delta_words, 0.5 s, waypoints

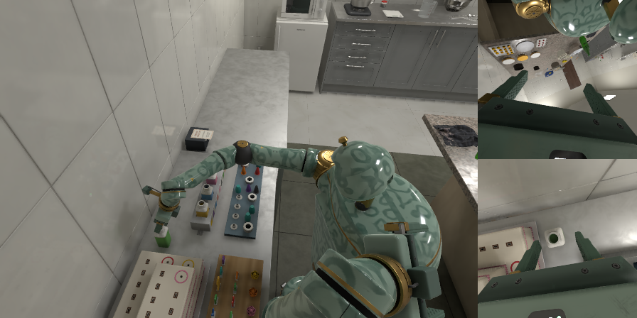R -290 885 591, -38 92 5, 12 -1 99, 68. L 281 410 188, 81 48 34, -4 -54 84, 110. Base. Camera 1846, 0 69 72, 100 0 0

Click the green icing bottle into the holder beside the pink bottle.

R left 7 down 5 near 9 tipleft 1 L right 1 away 1 B500500500
